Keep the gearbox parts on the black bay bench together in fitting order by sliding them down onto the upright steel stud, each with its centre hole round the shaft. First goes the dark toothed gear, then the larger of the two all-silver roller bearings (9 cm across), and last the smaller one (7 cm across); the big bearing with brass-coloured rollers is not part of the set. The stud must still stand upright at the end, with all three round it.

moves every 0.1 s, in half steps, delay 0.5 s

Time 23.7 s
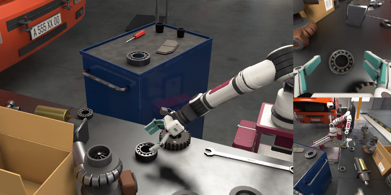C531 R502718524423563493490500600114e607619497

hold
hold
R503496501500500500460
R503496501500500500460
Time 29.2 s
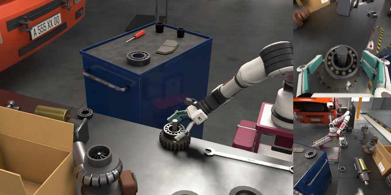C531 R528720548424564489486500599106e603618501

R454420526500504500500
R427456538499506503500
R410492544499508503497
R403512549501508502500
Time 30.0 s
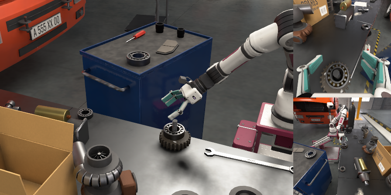C531 R519697552423563490488500599106e612598515

R404514546501508502500
R404514546501508502497
R403512549500508504500
R403514549500508504500
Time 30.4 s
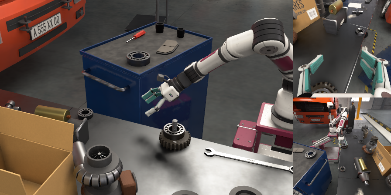C531 R497701562422562495494500600103e595607520

R404514546499508503500
R404514546499508503500
R405512548501508502500
R406514545501508502500
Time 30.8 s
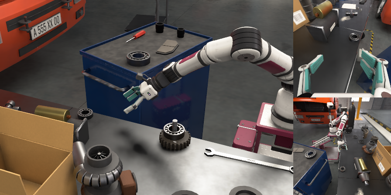C531 R475704572422562500499500600100e581617529

R409512542500508504500
R431508532
R456504520499504503500
R479500508
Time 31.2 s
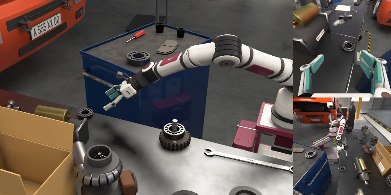C531 R454708583421561504505500600100e569629542

hold
hold
hold
R503498501
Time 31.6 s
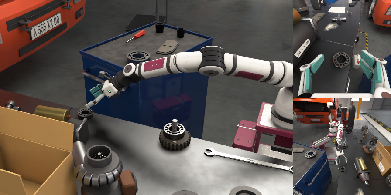C531 R435711591421560509510500599100e560645555

R503498501
R503506497
R504514492
R498532490
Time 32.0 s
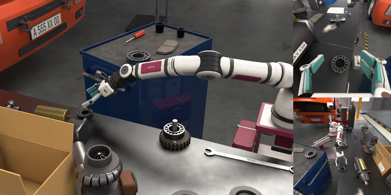C531 R432711593420560509512500599100e559649557

R491544493
R486548497
R485540501
R492530501500498500500
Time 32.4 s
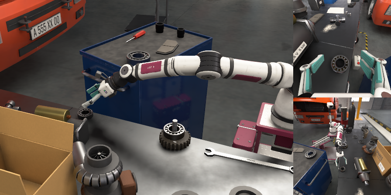C531 R432712592420560509512500599100e559649557

R498520501
R503506501500500500500
hold
hold
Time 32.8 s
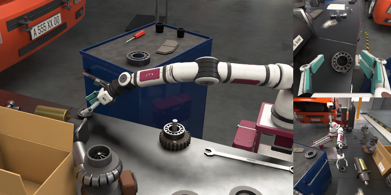C531 R430722591421560509512500599100e558657558

R503494501500500500460
R503496501500500500460
R502496499500500500460
R502496499500500500460
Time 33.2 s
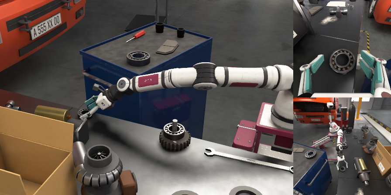C531 R429727591421560509511500599100e557663560

R502496499500500500490
R502496499500500500490
R503496501500500500490
hold
